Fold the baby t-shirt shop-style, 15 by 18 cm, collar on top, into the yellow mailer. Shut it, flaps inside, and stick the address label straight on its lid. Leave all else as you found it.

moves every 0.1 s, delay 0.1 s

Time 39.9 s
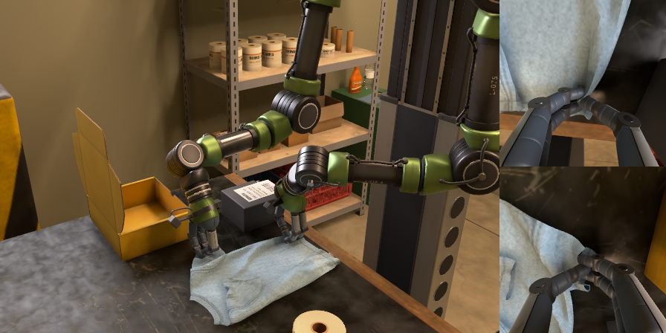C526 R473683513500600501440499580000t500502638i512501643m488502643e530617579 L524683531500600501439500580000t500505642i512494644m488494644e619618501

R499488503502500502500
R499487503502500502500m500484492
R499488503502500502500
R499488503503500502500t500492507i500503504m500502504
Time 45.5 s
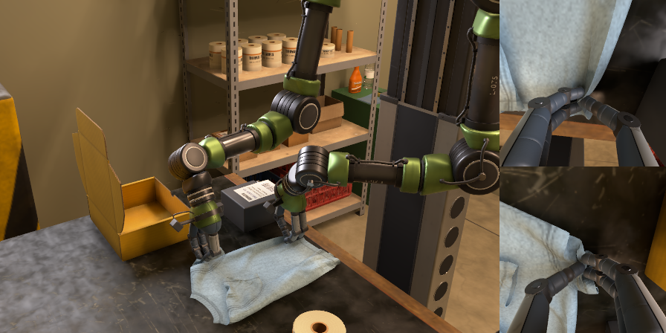C526 R473684511496600505440494579000t500495642i512507645m488507644e530617578 L524683531500600501439500580000t500505642i512494644m488494644e619618501

Rt500522486i500481490m500481490
Ri500480490m500481490
Rt500522486i500480489
hold
Rm500481490
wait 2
R501498500501500500500 L501499500501500501500
R501495500502500501500 L501498500502500501500
R502491500503500502500 L501497500503500503500
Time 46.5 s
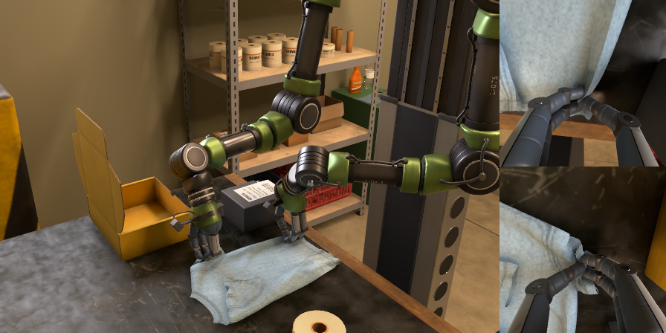C526 R473683511496600505440493579000t500495641i512506644m488506644e530617578 L524683531500600501439499580000t500505642i512494644m488494644e619618501

R502486500504500503500 L501496500505500504500
R502483499505500504500 L501495499506500505500
R502482499505500505500 L501495499507500505500
R502482498506500505500 L501495499507500506500
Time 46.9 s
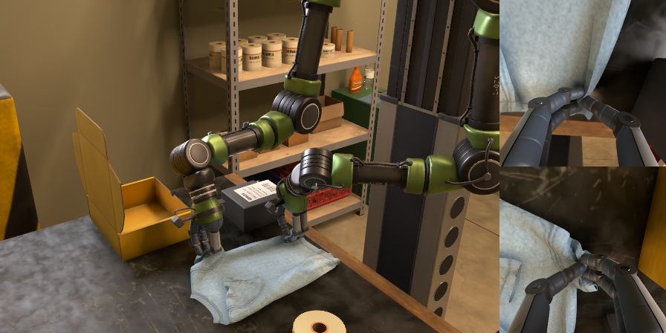C526 R473680511493599510440488579000t500495641i512506644m488505644e531617577 L524682531496600506440493579000t500505642i512494644m488494644e622618501

R502483498506501505500 L501496499507500506500
R503485497506501504500 L501496499507500506500
R505486495506500504500 L502497499507500505500
R507487491506500504500 L503497498507500505500
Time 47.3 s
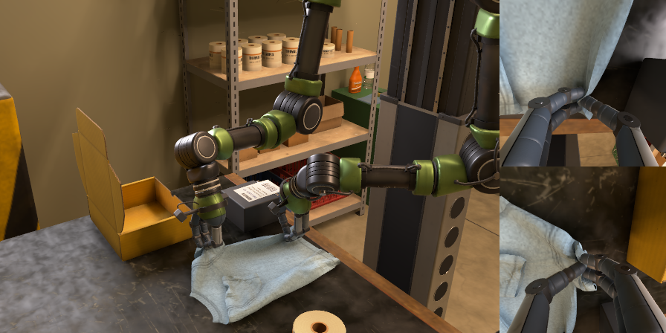C526 R474674510487598516441479578000t500495641i512506644m488505644e531617576 L524681531490598514441483579000t500505642i512494644m488494644e626618501

R510487488506500505500 L503497498507500505500
R512487485506500505500 L502497497507500506500
R514488483506500505500 L503498497508500506500
R515489481506500505500 L503498497508500506500
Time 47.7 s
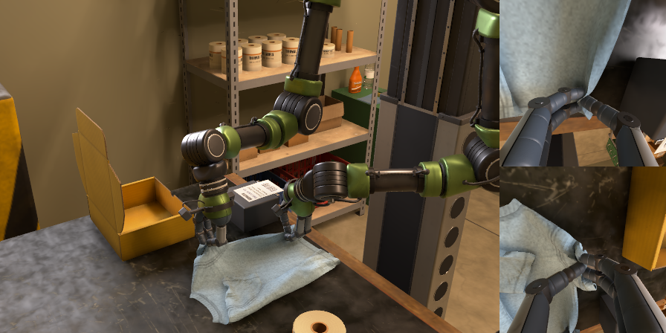C526 R476670507482596523443471576000t500495641i512506644m488505644e531616574 L525680530484596522442473577000t500505642i512494644m488494644e629617502

R515491481506500505500 L503498497507500506500
R515493481506500505500 L503499497507500505500
R515496482506500504500 L503499497507500505500
R514499482506500504500 L503500498507500505500
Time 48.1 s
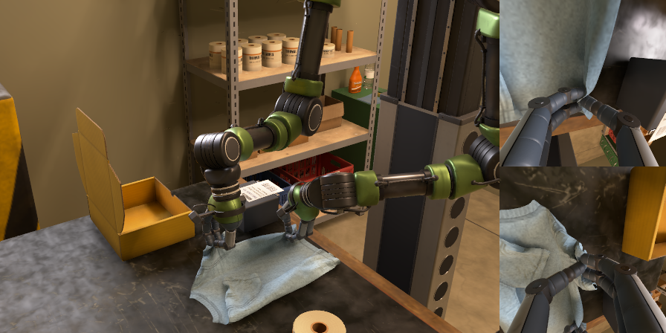C526 R481667500477592530445462574000t500495641i512506644m488505644e531615569 L525679529477593530444462574000t500505642i512494644m488494644e632616503

R513501483506500504500 L503500497506500505500
R513504484506500505500 L503501497506500505500
R513506483506500505500t500522486 L503500497506500505500
R513509484506500505500 L503500497506500505500
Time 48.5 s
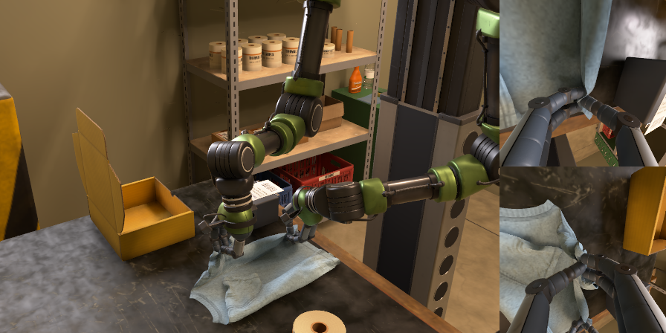C526 R485667494472589537447454571000t500495641i512506644m488505644e531614563 L526679528472588537447453571000t500505641i512494644m488494644e634616505

R513510484506500505500 L503500497506499505500
R512511486505500504500 L502501498506499504500
R511511486505500504500 L502501498505500504500
R510512488505500504500 L502501498505500504500
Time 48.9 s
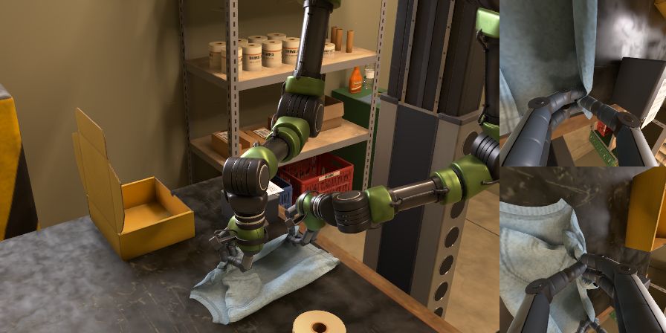C526 R489670489467584543450446567000t500495641i512506644m488505644e531612557 L527679527467584544449445566000t500505641i512494644m488494644e635616507

R510512489505500504500 L502501498505500504500
R509513490504500504500 L502501498505500504500
R508513491504500503500 L502502499505500504500
R507511492503499503500 L502502499
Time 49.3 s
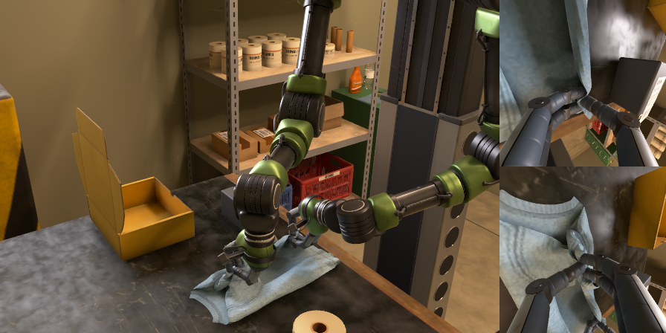C526 R492674485464579549452439564000t500495641i512506644m488505644e532609550 L527680526463579548452439563000t500505641i512494644m488494644e634616508

R505508495 L501502500503500502500
R503504497501500501500
hold
L501499501
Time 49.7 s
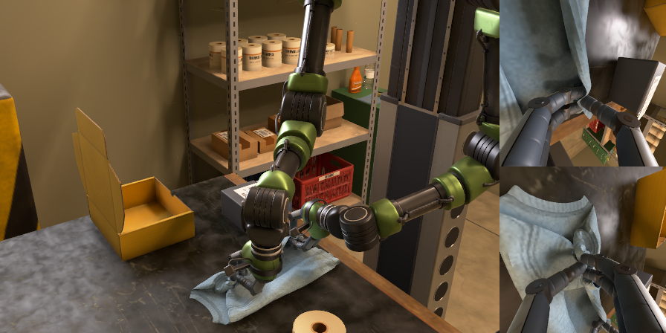C526 R494678482461577551454436561000t500495641i512506644m488505644e532607546 L527680526461576552453435561000t500505641i512494644m488494644e634616509

hold
hold
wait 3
R500500501 L500500502
hold
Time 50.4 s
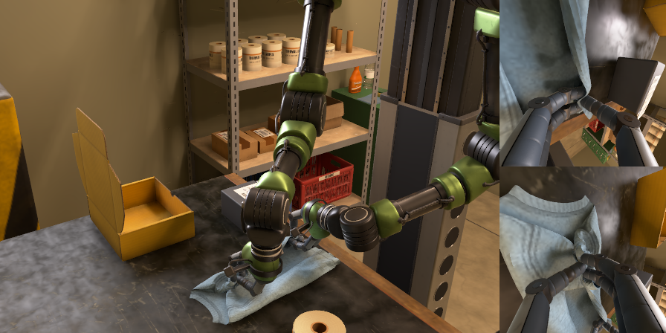C526 R494678482462577551454436561000t500495641i512506644m488505644e532607546 L527680526461576552453435560000t500505641i512494644m488494644e634616509

hold
R500499501 L500500501
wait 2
Rt500520488i500482491m500483491 L501500500499500500500t500480488i500518491m500517491
Rt500508496i500492496m500493496 L502501500499500499500t500491496i500508497m500507497
Rt500494502i500504501m500505501 L502501499498500499500t500505502i500496501m500496501
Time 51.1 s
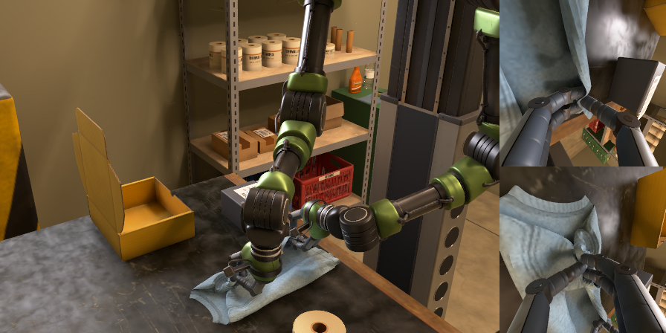C526 R494678482462577551454436561000t500495641i512506645m488505644e532607546 L527680526461577551453436561000t500505642i512494644m488494644e634616509

Rt500488504i500509502m500510502 L503501498497500498500t500512504i500491502m500490502
R501499500t500486504i500511502m500512502 L502500498496500497500t500513504i500490502m500489502
R501499500498500499500m500508502 L502499498495500497500i500492502
R502498500496500497500 L502499499494500496500
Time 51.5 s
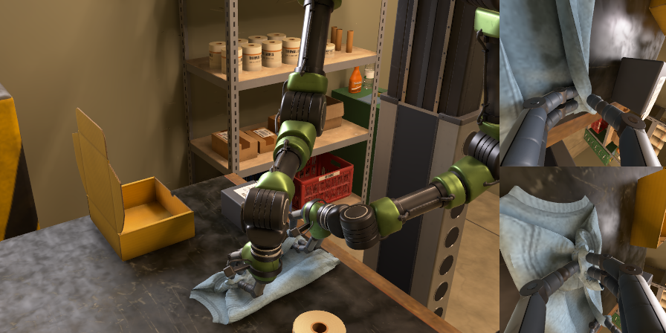C526 R494678482462577551454436561014t500484645i512515646m488515646e532607546 L528681525463579549452439563013t500516645i512486646m488485646e634616509

R501498500494500496500t500497500i500504500m500503500 L503499499493500495500t500503500i500497500m500497500
R501497501493500495500 L502498499493500494500
R501497500492500494500t500497500i500503500m500503500 L502498499492500493500t500503500i500497500m500497500
R500496501491500493500 L501497500491500493500t500502500m500498500
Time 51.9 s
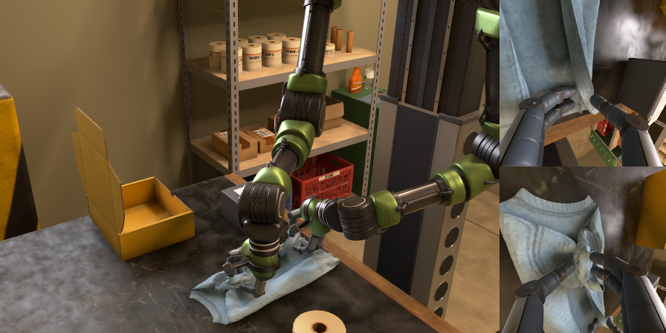C526 R495677482465582546451443565022t500480645i512519647m488519647e532608548 L529681524468585543448447567021t500520646i512482647m488482646e635616508

R500496502490500493500m500502500 L500497501490500493500i500498500
R499494504489500492500i500501500 L499495503489500492500
R498493507488500491500 L498494504488500491500
R496491509486500489500 L497492506487500490500
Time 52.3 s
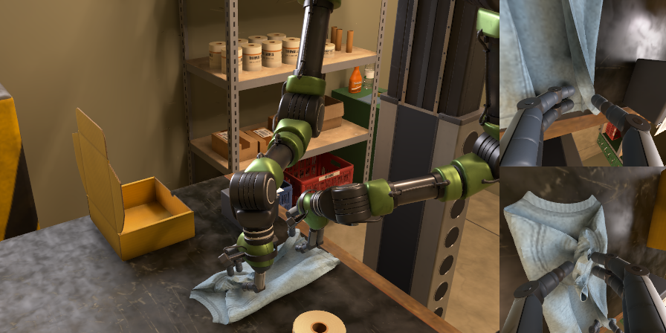C526 R495676482473589536446455571025t500478646i512521647m488521647e531611554 L529680524476592532444460573024t500521646i512480647m488480646e635616506

R495490511485500489500 L495491508486500490500
R496491511487500490500 L495491508488500491500
R497492509490500492500 L496492507490500493500
R498495506494500495500
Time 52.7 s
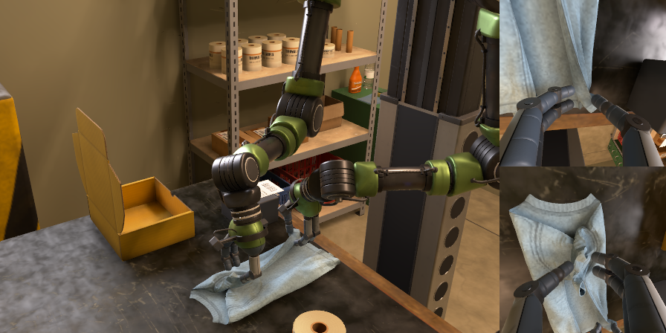C526 R493673485484597521442474577026t500478646i512521647m488521647e531614563 L528677526487597518441478577024t500521646i512480647m488480646e632617503

L500498502497500498500
L501499501
hold
hold
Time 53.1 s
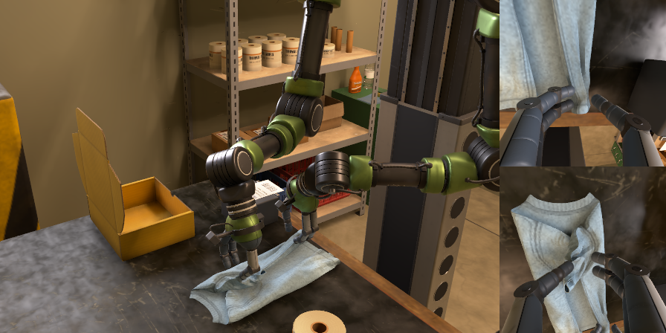C526 R493673485487598517441479578026t500478646i512521647m488521647e531615566 L528677526490598514440482578024t500521646i512480647m488480646e630617502

hold
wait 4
R501500501497500499500
R500501502495500497500 L501500501499500499500
R500503503491500493500 L501501500498500499500
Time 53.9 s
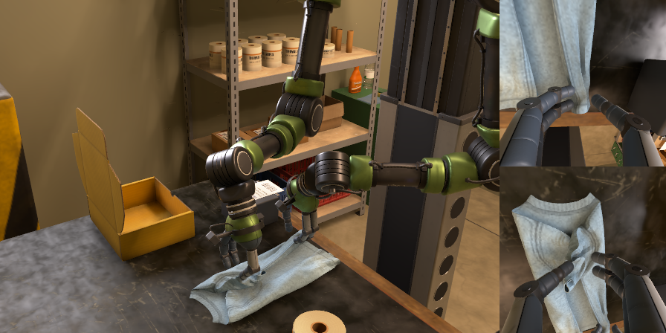C526 R493673485488598515441480578026t500478646i512521647m488521647e531615566 L528676526490598514440482578024t500521646i512480647m488480646e630617502

R499505504488500491500 L501502500497500498500
R499507505485500488500 L502503500497500498500
R499508505483500487500 L503503499496500497500
R500508505483500487500 L503503499496500497500
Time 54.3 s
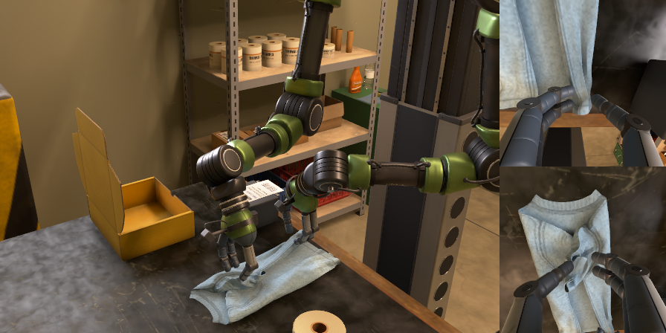C526 R493675486499600502440498580026t500478646i512521647m488521647e532616570 L528677526492599511440486579024t500521646i512480647m488480646e629617501

R500507505484500488500 L503503498496500497500
R500505504487500491500 L504503498496500497500
R501504503490500493500 L504502498496500497500
R502503500 L504502498496500497500
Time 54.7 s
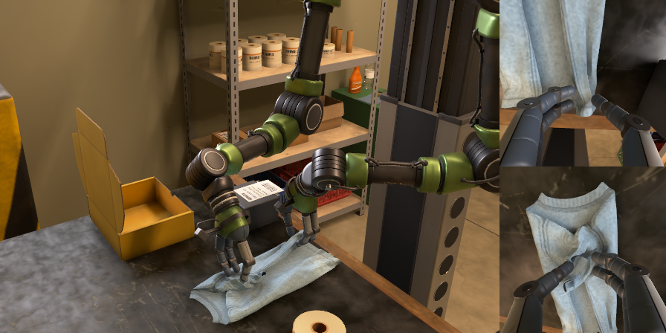C526 R493677487512598484441520578026t500478646i512521647m488521647e532617575 L529678525495600507439492579024t500521646i512480647m488480646e628617501

R504501497 L504501497496500497500
R506500494 L505501496496500497500
R509499491 L505501494496500497500
R510499488 L506501494497500497500
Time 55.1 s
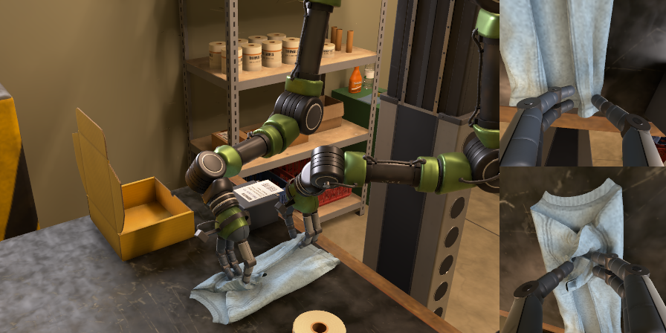C526 R494678486514597481442524577026t500478646i512521647m488521647e532617575 L530679524499600502439498579024t500521646i512480647m488480646e627617501

R511499487 L506501493497500497500
R511500486 L506501493497500498500
R511500487 L506501493496500498500
R511500486 L507501493496500498500
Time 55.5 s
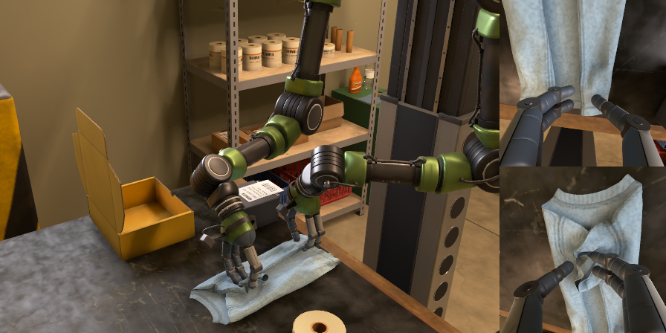C526 R497678481514597481441524577026t500478646i512521647m488521647e532616573 L532680521502600499439502579024t500521646i512480647m488480646e627617501

R511499487 L507501493497500498500
R511499486501500501500 L506501494497500498500
R511499485 L506501493497500498500
R512499484502500502500 L506500493497500498500
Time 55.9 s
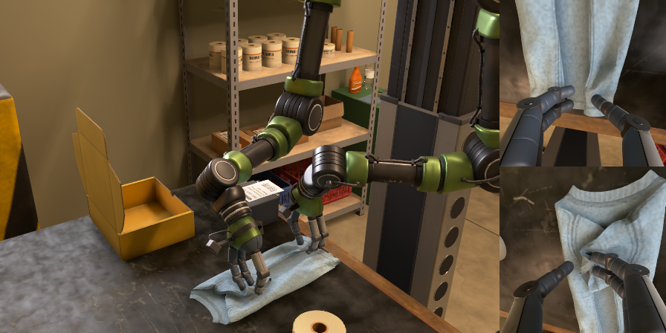C526 R501678476514597482441523578026t500478646i512521647m488521647e532616571 L534680519504600495439507579024t500521646i512480647m488480646e628617501

R512499485 L507500493498500498500
R512499485502500502500 L506500493498500498500
R511499486 L506501494498500498500
R510499487502500502500 L505501494498500498500
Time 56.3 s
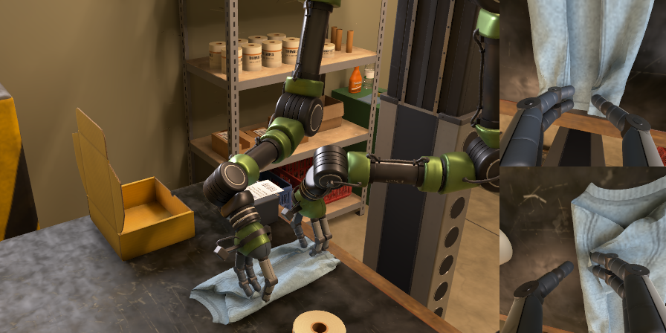C526 R505678471512598484441520578026t500478646i512521647m488521647e531615568 L536680516507599492440510579024t500521646i512480647m488480646e629617501

R509500490 L505500495498500499500
R507499492 L504500496498500499500
R505499495501500501500 L503500498
L502500499
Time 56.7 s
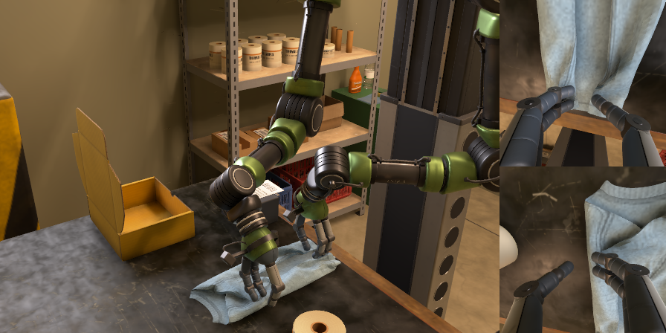C526 R507678467511598485441518579026t500478646i512521647m488521647e531614565 L538680514508599490440513579024t500521646i512480647m488480646e630617501

hold
hold
hold
R500497502500498501500 L501495500501500501500
R500493503500495502500 L503490499503500502500
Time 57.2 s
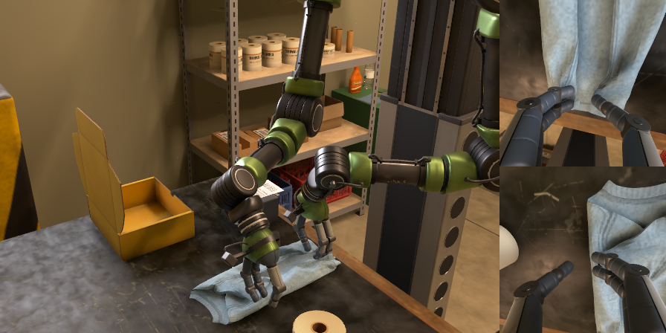C526 R508678467510599486441517579026t500478646i512521647m488521647e531614564 L538681514509599490440513579024t500521646i512480647m488480646e630617501

R500488504500491504500 L505483497506500504500
R500484506499488505500 L506478495507500506500
R499480507499484507500 L507475494507500506500
R499478509499482509500 L506475493506500505500
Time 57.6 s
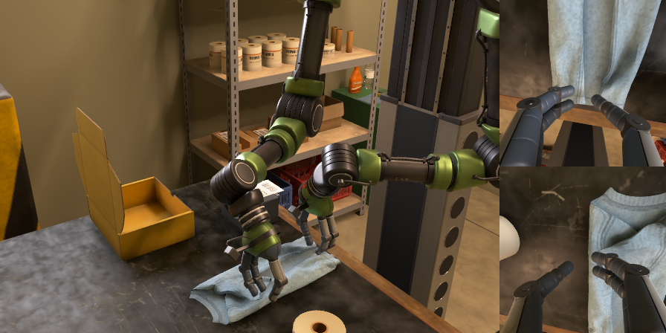C526 R507674468507599487432515572026t500478646i512521647m488521647e531614564 L539675512504600496439505579024t500521646i512480647m488480646e633616502

R498479509499480510500 L506479490503500504500
R499482509499479511500 L506482486
R499486508498479511500 L508484481499500503500
R500489507497479512500 L509484475498500503500
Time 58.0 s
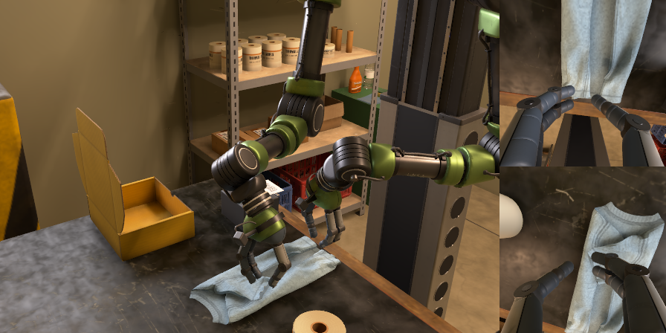C526 R507667471498599486416506554026t500478646i512521647m488521647e532614565 L541668509499600500439499579024t500521646i512480647m488480646e637615505

R500492506496480512500 L511485469497500504500
R501493506495480512500 L513485464496500504500
R501494506495480512500 L515485459495500505500
R501495506495480512500 L515485456495500505500
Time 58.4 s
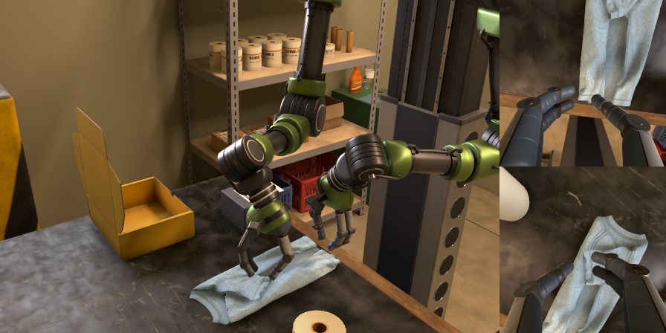C526 R506665473489597479405496532026t500478646i512521647m488521647e533615567 L544663498494600497439499579024t500521646i512480647m488480646e640614510

R500495505495480513500 L515486453495500505500
R500496505495480513500 L516486451495500505500
R500496505495480513500 L517487449495500505500
R500496505495480512500 L517487449495500506500
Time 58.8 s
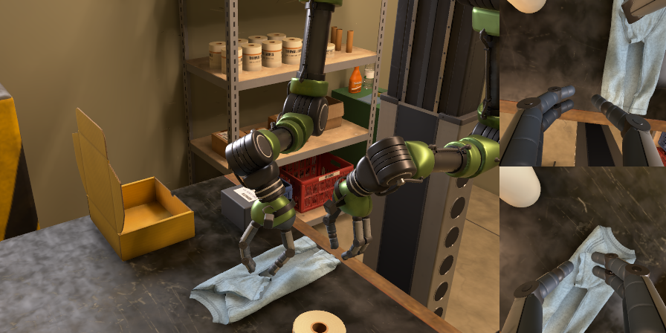C526 R506663474480593470402482510026t500478646i512521647m488521647e536616570 L549658481488599492439499579024t500521646i512480647m488480646e638613519

R500496506496480512500 L516488450494500506500
R500496506496480512500 L516489451494500506500
R500496506498479512500 L515490452495500505500
R500497506499479511500 L515491455495500505500
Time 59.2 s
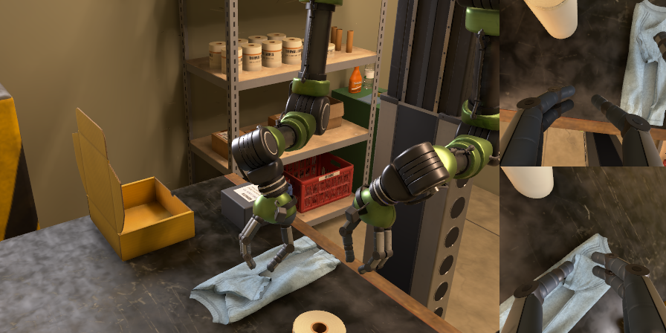C526 R506662475476588460406469488026t500478646i512521647m488521647e537617574 L555654464480597486440499580024t500521646i512480647m488480646e630614524

R500497505501479510500 L514492459496500504500
R500498506502479510500 L513492463496500504500
R501497506503479511500 L511493468497500503500
R502498507503479511500 L509495474497500502500
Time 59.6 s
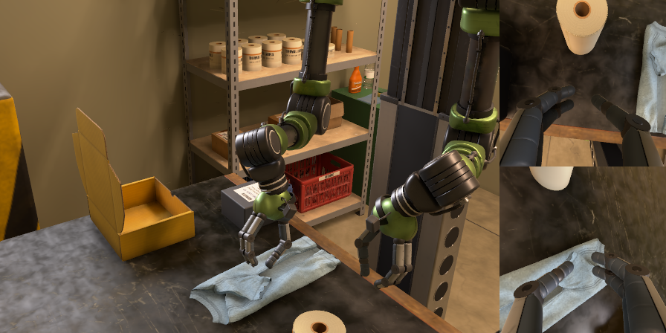C526 R505661477476586454416458465026t500478646i512521647m488521647e538617575 L559651450475595483440499580024t500521646i512480647m488480646e622616522

R503498507504479511500 L506496481498499502500
R503498508504479511500 L504497488498499501500
R504498508504479511500 L503498493
R504498508503479511500 L502499498499500500500
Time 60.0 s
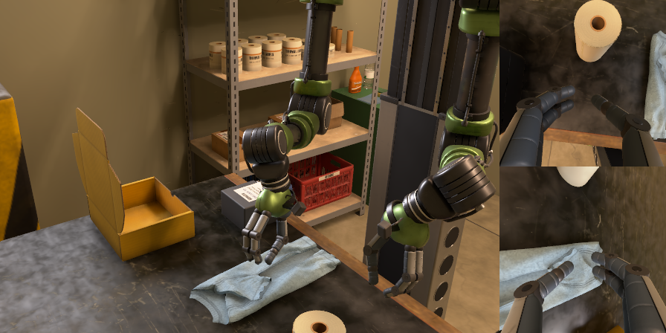C526 R506660479476584452434450445026t500478646i512521647m488521647e539617575 L561650443473594480439499579024t500521646i512480647m488480646e618617518

R505499508503479511500
R505499508503479511500
R505499508503479511500
R505498509503479511500 L500499501
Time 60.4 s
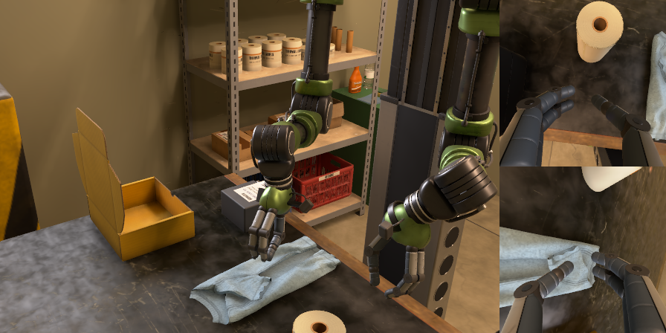C526 R508660481478583449456445429026t500478646i512521647m488521647e540618577 L561650442473594480439500580024t500521646i512480647m488480646e618617518

R506499509503479511500
R506499510502479510500
R506499510502478510500
R507499510502478509500
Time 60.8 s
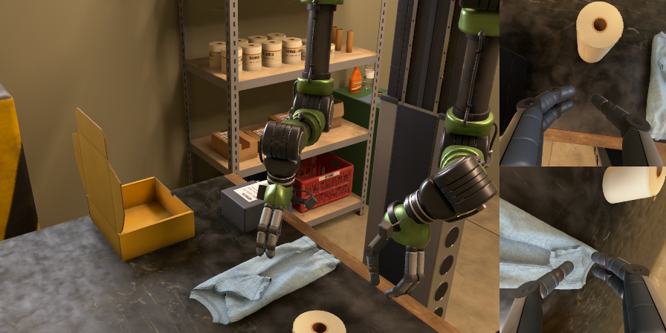C526 R509660484481582446482443420026t500478646i512521647m488521647e542618580 L561650442473594480439500579024t500521646i512480647m488480646e618617518

R508500510503478509500
R508500510504478509500
R508500510505479509500
R509500510506479509500
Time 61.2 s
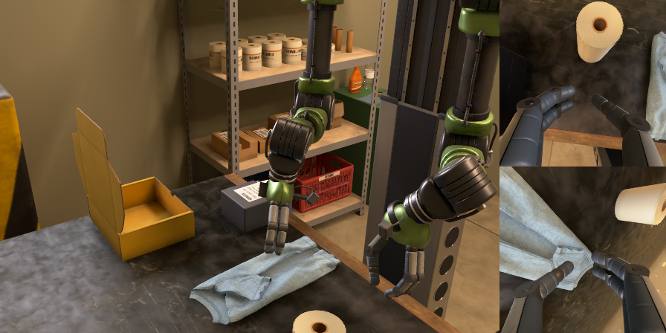C526 R512660487486583445510446416026t500478646i512521647m488521647e543619585 L561650442473594480439500579024t500521646i512480647m488480646e618617518

R510500510507479509500
R510500510508479510500
R510500510508479510500
R510500510508480510500
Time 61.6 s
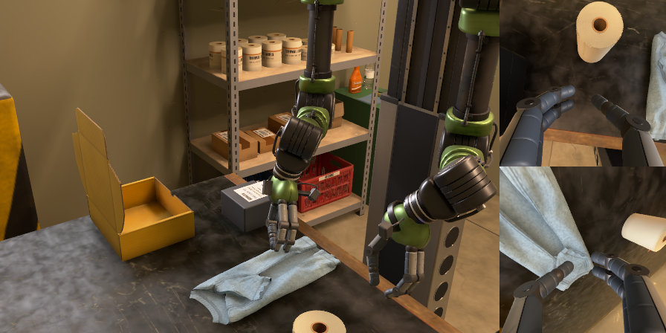C526 R515660490490586449536456418026t500478646i512521647m488521647e544619587 L561650442473594480439500579024t500521646i512480647m488480646e618617518

R511500510508480509500
R511500510508480509500
R511500510509480509500
R512501510509480510500
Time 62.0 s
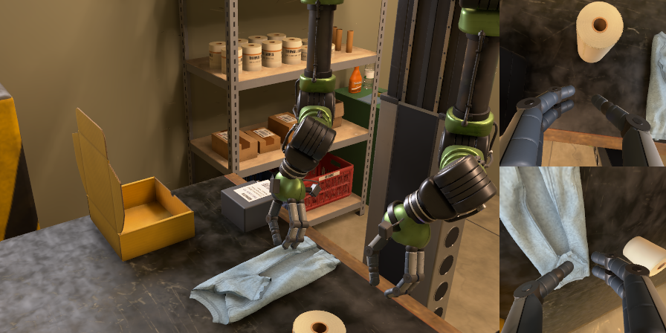C526 R519660493492589456559468426026t500478646i512521647m488521647e545619589 L561650442473594480439500579024t500521646i512480647m488480646e618617518

R512501511508480510500
R512501512508479509500
R512501512508479508500
R512501512508479507500
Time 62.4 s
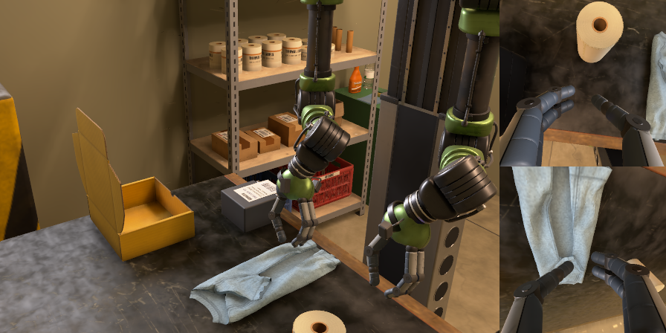C526 R522661497492593463578483440026t500478646i512521647m488521647e545619592 L561650442473594480439500579024t500521646i512480647m488480646e618617518

R512502513507478507500
R512502513507478506500
R512503513507478506500
R512503513507478505500
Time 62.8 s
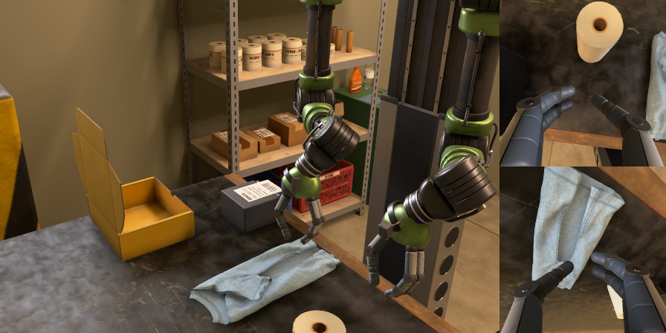C526 R527662501493595469592494461026t500478646i512521647m488521647e545619596 L561650442473594480439500579024t500521646i512480647m488480646e618617518

R512504513508478504500
R511504512507479504500
R507503509505485502500
R504501505503492501500
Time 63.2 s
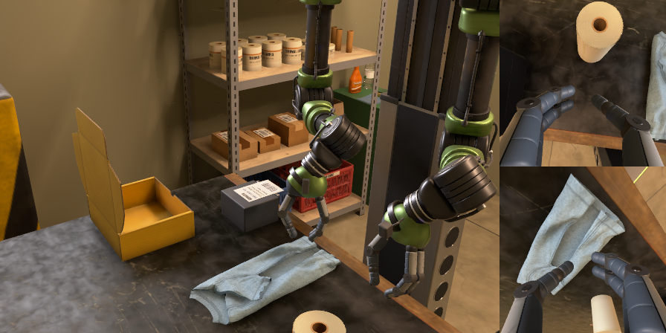C526 R530663505495597476599501485026t500478646i512521647m488521647e544618601 L561650442473594480439500579024t500521646i512480647m488480646e618617518

R502500502501497500500
R501500501
hold
hold
R504502505502493501500
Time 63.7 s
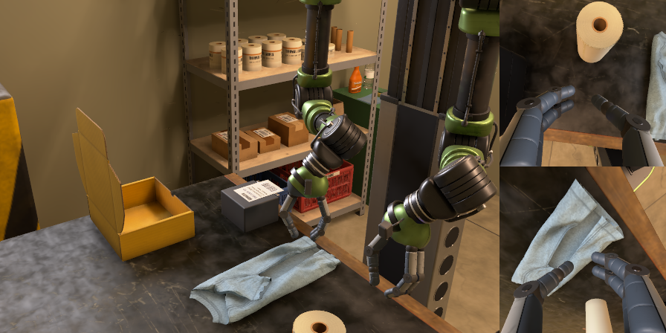C526 R531663506496597478599502489026t500478646i512521647m488521647e544618602 L561650442473594480439500579024t500521646i512480647m488480646e618617518

R507503508505486502500
R510505511507480503500
R510506511508478503500t500499500i500501500m500501500
R511507512508477502500
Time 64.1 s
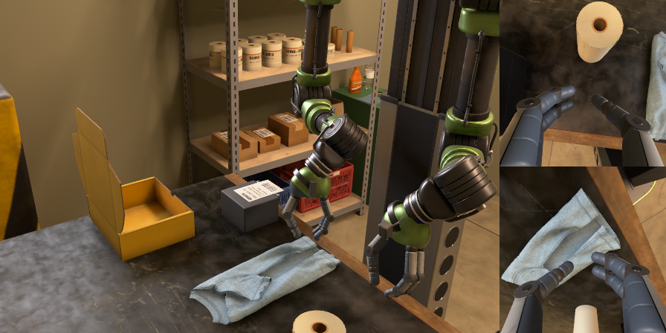C526 R533665508497598483600504505026t500478646i512521647m488521647e543618604 L561650442473594480439500579024t500521646i512480647m488480646e618617518

R511508512508477501500
R510509511508477501500
R510511510508477500500
R509515509507478499500
